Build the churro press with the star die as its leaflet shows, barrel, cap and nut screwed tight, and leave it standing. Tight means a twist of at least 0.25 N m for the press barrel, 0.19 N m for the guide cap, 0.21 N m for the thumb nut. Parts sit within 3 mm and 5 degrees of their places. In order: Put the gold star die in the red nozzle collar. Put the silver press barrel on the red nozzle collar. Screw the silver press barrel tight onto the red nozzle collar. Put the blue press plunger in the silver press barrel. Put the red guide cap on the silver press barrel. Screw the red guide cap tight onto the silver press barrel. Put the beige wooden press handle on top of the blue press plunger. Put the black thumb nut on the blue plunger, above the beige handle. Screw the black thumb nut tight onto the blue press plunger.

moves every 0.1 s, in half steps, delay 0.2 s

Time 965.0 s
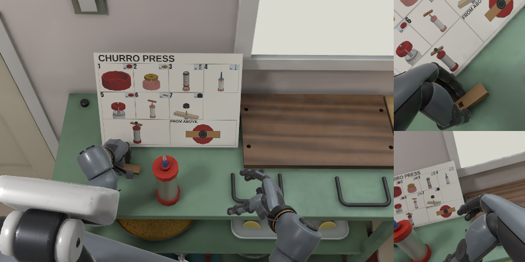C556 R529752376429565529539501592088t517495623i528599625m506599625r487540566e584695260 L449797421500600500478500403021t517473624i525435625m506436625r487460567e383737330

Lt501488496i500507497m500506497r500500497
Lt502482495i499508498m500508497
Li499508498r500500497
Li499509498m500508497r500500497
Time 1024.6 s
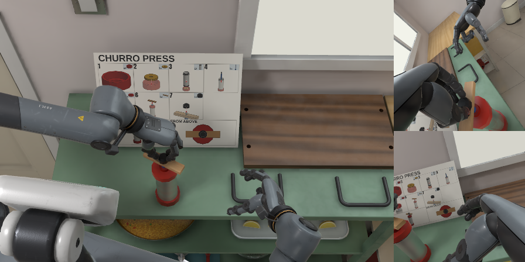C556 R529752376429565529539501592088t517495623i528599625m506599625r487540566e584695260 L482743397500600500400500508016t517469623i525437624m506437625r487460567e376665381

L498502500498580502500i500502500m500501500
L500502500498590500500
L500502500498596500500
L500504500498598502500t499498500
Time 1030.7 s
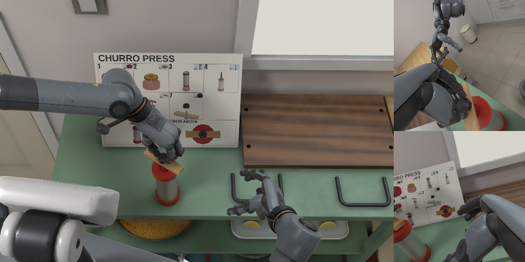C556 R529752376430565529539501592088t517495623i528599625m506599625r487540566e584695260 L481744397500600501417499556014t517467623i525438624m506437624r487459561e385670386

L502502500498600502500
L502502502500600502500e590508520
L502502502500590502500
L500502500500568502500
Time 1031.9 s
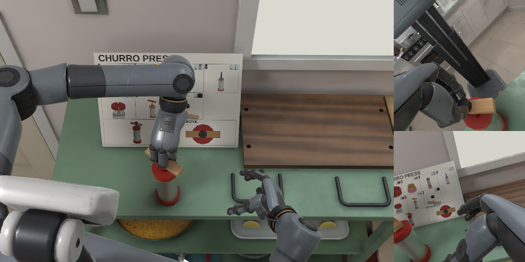C556 R529752376429565529539501592088t517495623i528599625m506599625r487540566e584695260 L482743398500600500522500598013t517467623i525439624m506437624r487459561e411675393

L498484500500470500500t501502500i500498500m500498500e478484500
L498496500500448500500t500503500i500497501m500497500
L498498500500426500500t500504500i500496500m500497500r500500501
L496500499500410498500t500505500i500496500r500501503
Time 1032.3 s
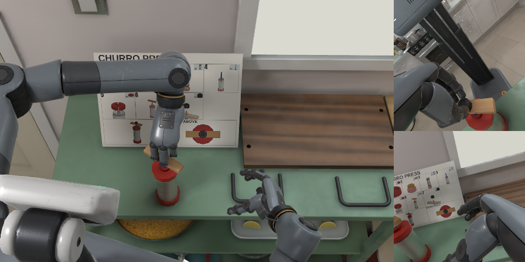C556 R529752376429565529539501592088t517495623i528599625m506599625r487540566e584695260 L482740398499600500505500600016t517468623i525438624m506435624r487459561e406672392

L496500499500404498500i500496500m500498500r500501504e411484478
L496500499500404500500r500501504
L498500498500404500500
L500500498502406498500e432466469
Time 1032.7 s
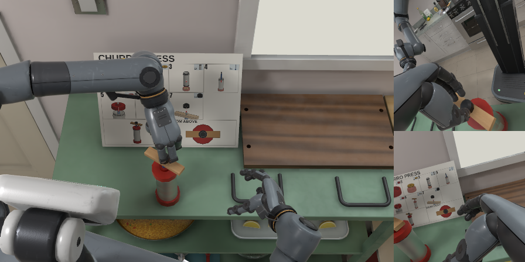C556 R529752376429565529539501592088t517495623i528599625m506599625r487540566e584695260 L481740398499600500442499581024t517473623i525433624m506433624r487460565e389670388

L500500498502414498500
L500500498500422498500
L500502498500426498500
L501500496500430498500e466528479
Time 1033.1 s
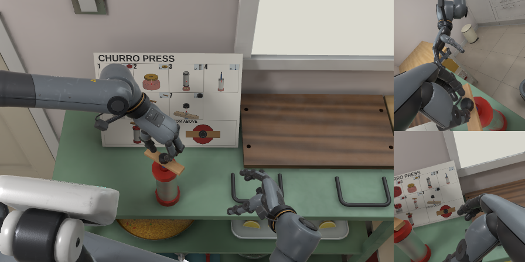C556 R529752376429565529539501592088t517495623i528599625m506599625r487540566e584695260 L481740397499600500404499527025t517474623i525432624m506432624r487460566e377663382

Re500500498 L503502493500428498500e464576478
L499504496502416500500e478596479
L500502498502406500500
L502500500504404499500
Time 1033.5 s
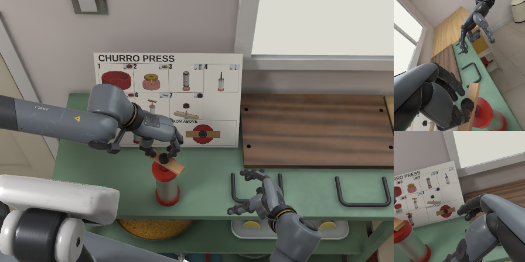C556 R529752376429565529539501592088t517495623i528599625m506599625r487540566e584695260 L481740396499600498404499472025t517474623i525432624m506432624r487460566e371675377

L506500499504402499500
L506500501502402500500e565562524
L504500501502410502500
L502500500502424502500e573532525
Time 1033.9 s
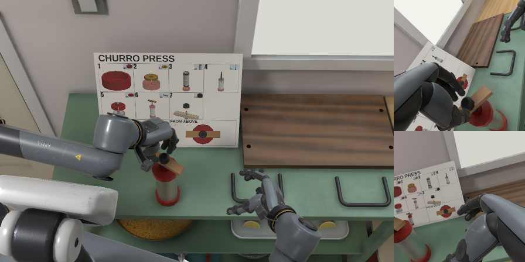C556 R529752376430565529539501592088t517495623i528599625m506599625r487540566e584695260 L482740396501600499447499415025t517474623i525432624m506432624r487460566e379689380

L502498500502444502500
L502498500502470502500
hold
hold
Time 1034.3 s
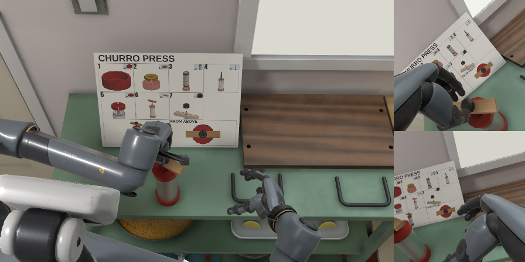C556 R529752376429565529539501592088t517495623i528599625m506599625r487540566e584695260 L482740396501600500494500400025t517474623i525432624m506432624r487460566e390695383

L498500500
hold
Lm500501500
L502504500t500496500i500503500m500505500
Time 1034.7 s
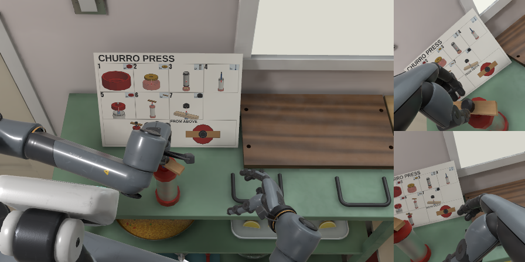C556 R529752376429565529539501592088t517495623i528599625m506599625r487540566e584695260 L482740396500600500496500400025t517474623i525432624m506432624r487460566e390695383

L504510499500502500500
L504516499m500504500
L502518500500502500500t500500501m500501500
L500514498500516500500t500495499i500502500m500503499r500500499
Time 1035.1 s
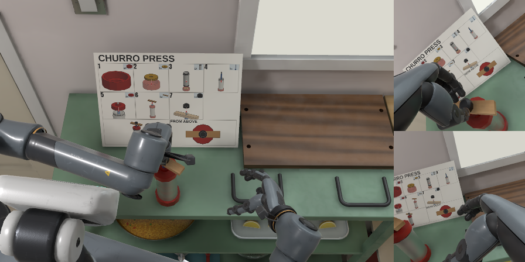C556 R529752376429565529539501592088t517495623i528599625m506599625r487540566e584695260 L483742396500600500495500400018t517470623i525435624m506437624r487460566e391696383

L498508498498534500500r500500498
L498504498498558500500e444460491
L496504499498582500500t500497499
L496504499498596500500r500499499
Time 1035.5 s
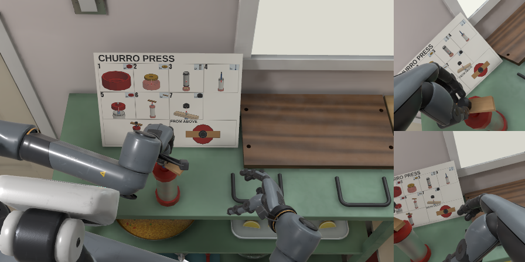C556 R529752376429565529539501592088t517495623i528599625m506599625r487540566e584695260 L483743396500600500471500404016t517469623i525436624m506437624r487460565e384692382

L496504499498598498500e442438479
L496504499498596498500
L496502501498592498500r500500499
L496502501498586498500e504430510
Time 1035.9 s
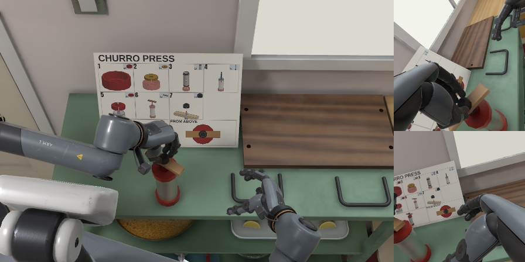C556 R528752376429565529539501592088t517495623i528599625m506599625r487540566e584695260 L482744396499600500415499447016t518469623i525436624m506437624r487459564e372679378

L498502502500578500500
L499502504500572500500t499497500
L498502502498570500500
L498502500498572500500
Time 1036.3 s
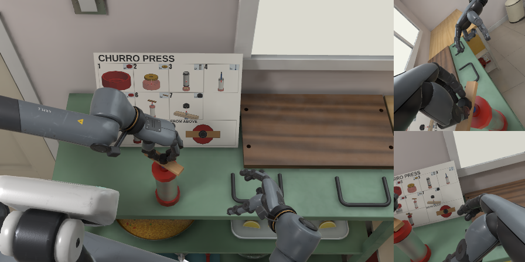C556 R529752376429565529539501592088t517495623i528599625m506599625r487540566e584695260 L482744397499600501400499505016t518469623i525436624m506437624r487459563e375666381

L498502500498578500500
L498502500498588500500t499498499i500502499
L500502502498594502500
L500502502500598502500
